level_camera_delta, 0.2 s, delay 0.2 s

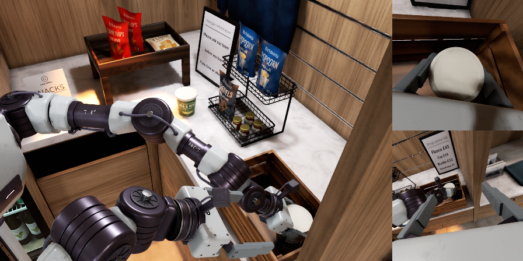R 97 517 334, 81 50 31, 36 0 -93, 104. L 289 786 499, 74 67 7, 9 0 -100, 89. Camera 868, 0 66 75, 100 0 0

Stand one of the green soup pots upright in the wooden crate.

R501500500 L501501500500501500515
